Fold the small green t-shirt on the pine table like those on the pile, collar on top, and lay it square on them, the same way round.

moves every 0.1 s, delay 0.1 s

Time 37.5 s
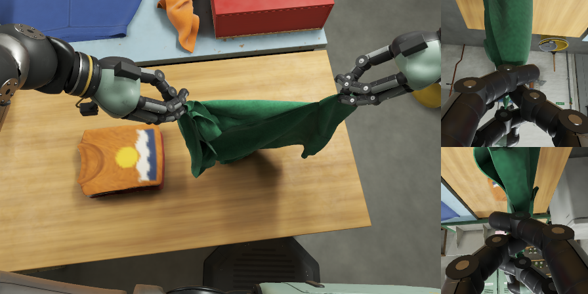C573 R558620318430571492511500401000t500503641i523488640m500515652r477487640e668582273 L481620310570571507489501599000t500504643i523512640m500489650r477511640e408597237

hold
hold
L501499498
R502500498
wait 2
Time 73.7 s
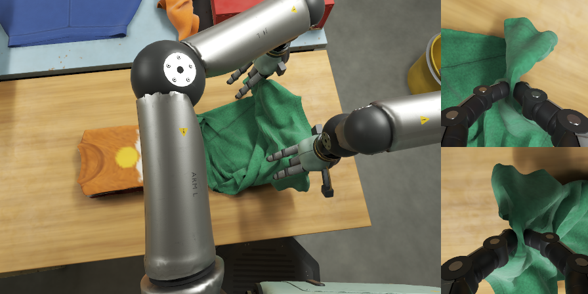C573 R555679299499600505402500481000t500495645i523577645m500513646r477586642e625581296 L528679359497600507588500548000t500507646i523412641m500489648r477414642e481588302

R507475499502484501500 L478475491496488497500e483484491
R507476500503484502500 L479475490496488496500e483484490
R508476501503484503500 L478475489496488495500e480483488
R508475502503484503500 L478475486495487495500e478486487
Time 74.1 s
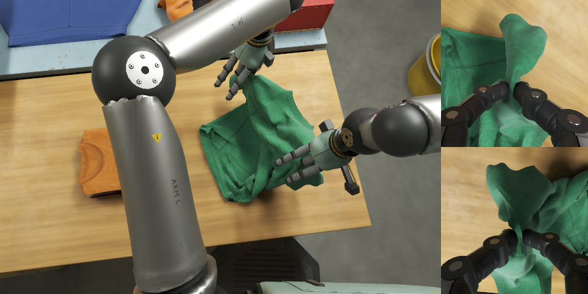C573 R559669300494600508409498458000t500495645i523577645m500513646r477586642e633575291 L519669355502600501577498563000t500507646i523412641m500489648r477414642e471579297

R508475503503484502500 L478475484495487495500e479486486
R508476503503485502500 L479476483495488495500t500490495m500515494e478487485
R508476504503485502500 L480476481495488495500m500514494e477490485
R508476504504484502500 L482476480495487495500e479489483
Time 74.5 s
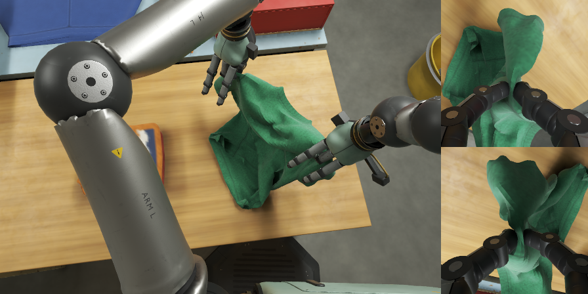C573 R562658302489599511422498437000t500495645i523577645m500513646r477586642e642570285 L509658348510599495563497578000t500507646i523412641m500489648r477414642e460573290

R508476505504484502500 L483475480496487496500e480489482
R507475504503485502500 L485474480496488496500e480492483
R506474505503485503500 L487474479495488495500e482491482
R506474504503485503500 L490474480496488495500t500489495m500516493e484489480
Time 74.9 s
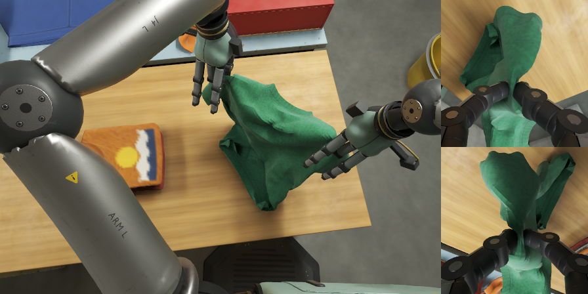C573 R565647304482598513440499420000t500495645i523577645m500513646r477586642e650568279 L502647339519598492547499588000t500507646i523412641m500489648r477414642e449569280

R506474504502485503500 L492474480497489495500t500490495m500514494e483492480
R505472504502485504500 L493473479497489495500e482494479
R505473504502486505500 L493472478498489495500e483493476
R505472504502486505500 L494472478499489495500e482494474
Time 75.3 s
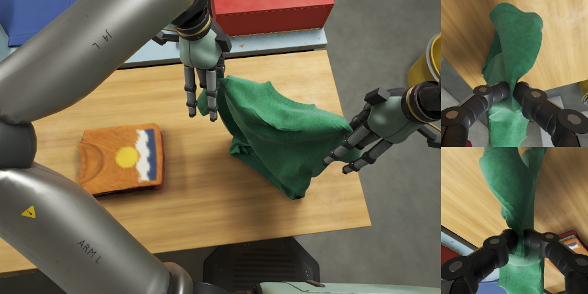C573 R567635306474596511459499409000t500495645i523577645m500513646r477586642e657567273 L499635330528596492530499595000t500507646i523412641m500489647r477414642e440565269

R504473504501487505500 L495473478499490495500
R504473504501487505500 L495473477499490495500
R504474504501488505500 L495474478499490495500
R503474504501488505500 L496474478499491495500
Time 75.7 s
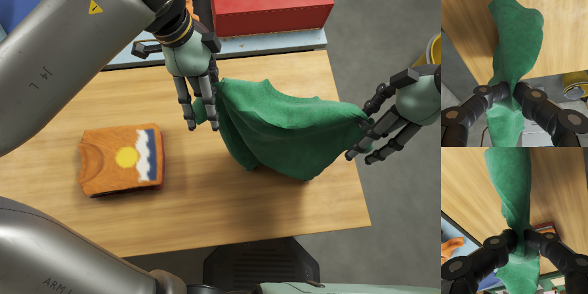C573 R568623308465593506478498402000t500495645i523577645m500513646r477586642e661566269 L497624321536593497514498599000t500507646i523412641m500489647r477414642e431566259

R503474504501488504500e500494494 L496474478499491496500
R503475504501489504500e498492494 L497474478499491496500
R503476503501490504500 L498475478499492496500
R502477503501490504500 L499476479499492496500
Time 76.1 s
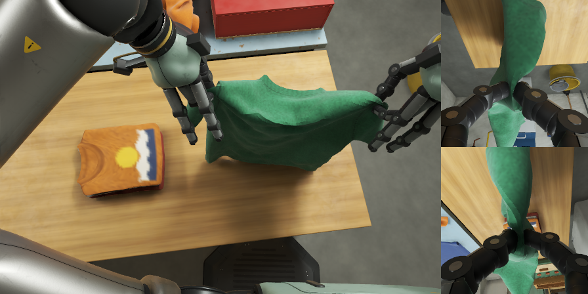C573 R569612310458591501496499400000t500495645i523577645m500513646r477586642e661564266 L495612312542591502501498600000t500507646i523412641m500489647r477414642e425568250

R502478503501490504500 L499478480499493496500
R502479504501491503500 L499479481499493497500
R502481503501492503500 L500481483499494497500e496499488
R501489500 L500489489
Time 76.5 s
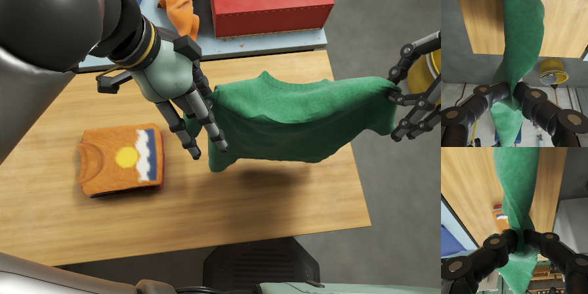C573 R570603312454589495510500401000t500495645i523577645m500513646r477586642e659561265 L494603304546588505489500599000t500507646i523412641m500489647r477414642e421570244

R501496499
L501499499
hold
hold
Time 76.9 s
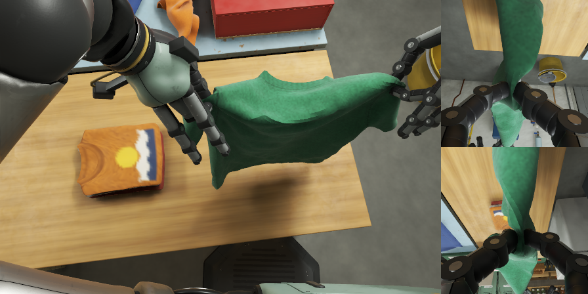C573 R570602312453588495511500401000t500495645i523577645m500513646r477586642e658560265 L494603304547588505489500599000t500507646i523412641m500489647r477414642e421570243

hold
R501499497 L502499498
L502498498
hold
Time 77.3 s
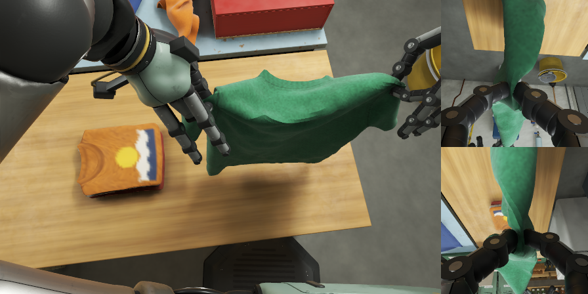C573 R570602312453588495511500401000t500495645i523577645m500513646r477586642e658560265 L495602303547588505489500599000t500507646i523412641m500489647r477414642e421570243

hold
hold
R501500498500499500500
hold
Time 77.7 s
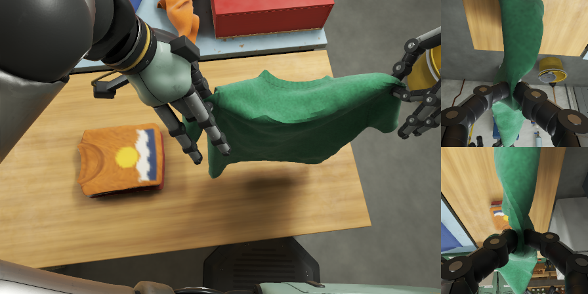C573 R570602312453588495511500401000t500495645i523577645m500513646r477586642e658560265 L495602303547588505489500599000t500507646i523412641m500489647r477414642e421570243

hold
hold
hold
hold
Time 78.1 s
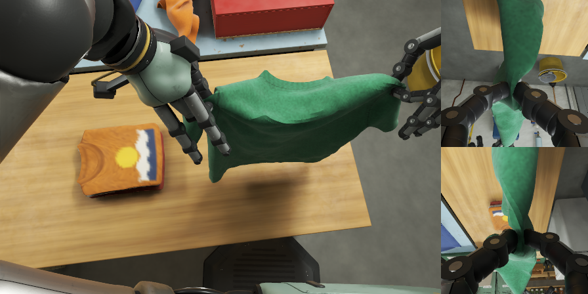C573 R570602312454588495512500401000t500495645i523577645m500513646r477586642e658560265 L495602303547588505489500599000t500507646i523412641m500489647r477414642e421570243

hold
hold
hold
hold
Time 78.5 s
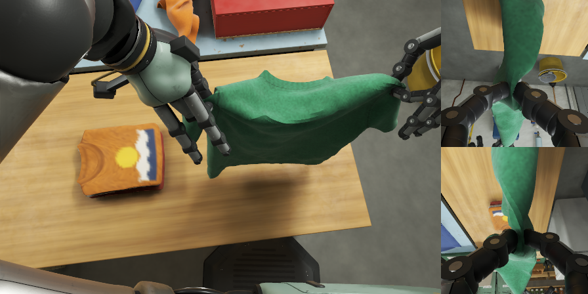C573 R570602312454588495512500401000t500495645i523577645m500513646r477586642e658560265 L495602303547588505489500599000t500507646i523412641m500489647r477414642e421570243

hold
hold
hold
hold
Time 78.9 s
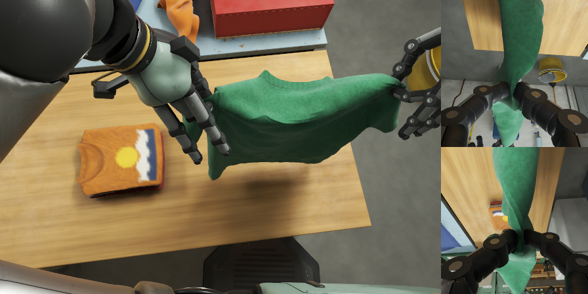C573 R570602312454588495512500401000t500495645i523577645m500513646r477586642e658560265 L495602303547588505489500599000t500507646i523412641m500489647r477414642e421570243

hold
R503499491500500501500 L502500490500499499500
R505499482500500502500 L503500482
R506499476500500502500 L503499476500500498500
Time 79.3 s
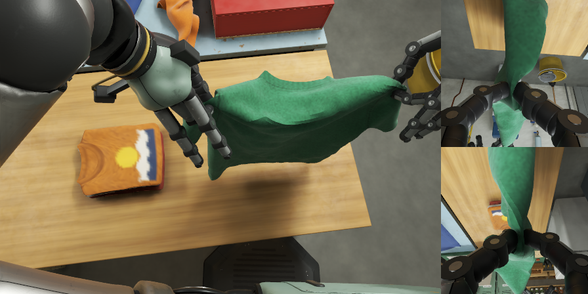C573 R571602308452588495511500401000t500495645i523577645m500513646r477586642e662562263 L495603300548588505488500599000t500507646i523412641m500489647r477414642e420572241

R507499473499500502500 L503498473500501497500
R507500472499500503500 L503499471501501497500
R506500472499500503500 L503500471500500497500
R506500471499500503500e519512486 L504500471500500497500
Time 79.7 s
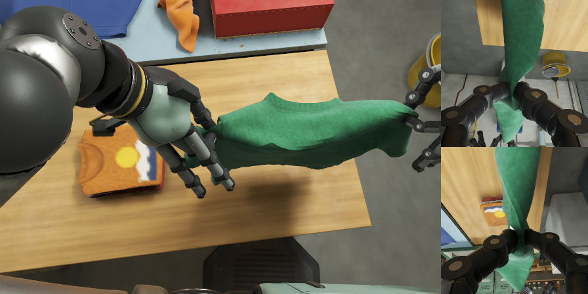C573 R573603297449586494511500401000t500495645i523577645m500513646r477586642e670568259 L496603288551586506488500599000t500507646i523412641m500489647r477414642e414580236

R506500470500500504500 L504500470500500497500
R506501470500500504500 L504501469500500496500
R505503471499499505500 L504503470500501495500m500515494e490528495
R504505473499499505500 L503505473500501496500e490529496
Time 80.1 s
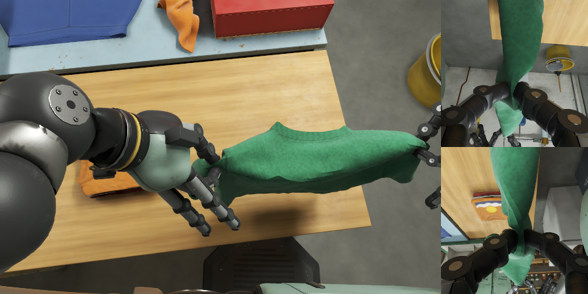C573 R575603284444582494511501401000t500495645i523577645m500513646r477586642e679575252 L498603275556582507489500599000t500507646i523412641m500489647r477414642e410590232

R504506475499500504500 L503506475500500496500t500488495m500517493e492527494
R503506477499500503500 L503505477500500496500t500490495m500515494
R502505480499499503500 L502504480500501497500
R502502488 L501502488t500490496m500514495
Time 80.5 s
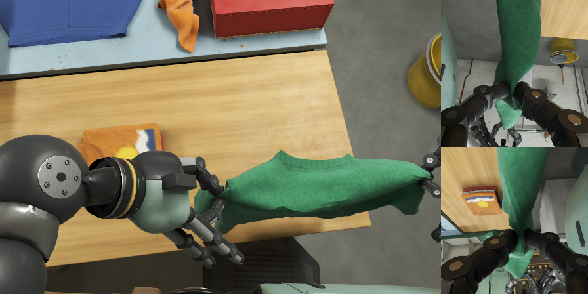C573 R576606274439579493511500401000t500495645i523577645m500513646r477586642e685582246 L499606265561579507489500599000t500507646i523412641m500489647r477414642e407601228

R501500496
hold
Lm500514494
hold
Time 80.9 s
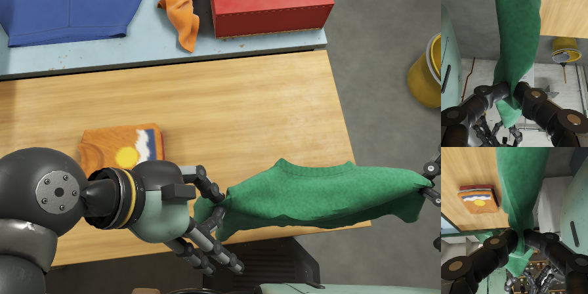C573 R576606274439579493512500401000t500495645i523577645m500513646r477586642e685583246 L499606265561579507489500599000t500507646i523412641m500489648r477414642e407601228

hold
hold
R500507502 L500507502
R500515506500500499500 L500515505500500501500
